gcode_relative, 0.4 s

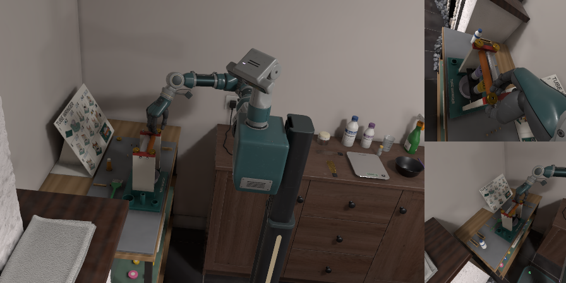R 421 -342 261, -1 -1 -100, 61 79 -2, 30, tips 15 24 124, 24 69 125, 7 70 125, -10 40 66, -21 40 59. Base. Camera 209 1233 1194, -1 -85 -52, -99 -5 10

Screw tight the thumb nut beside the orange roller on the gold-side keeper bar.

G91 G1 X2.1 Y0.0 Z-0.2 A0.8 B0.0 C46.1 S30.0
M100 (little) -0.4 -1.1 0.8
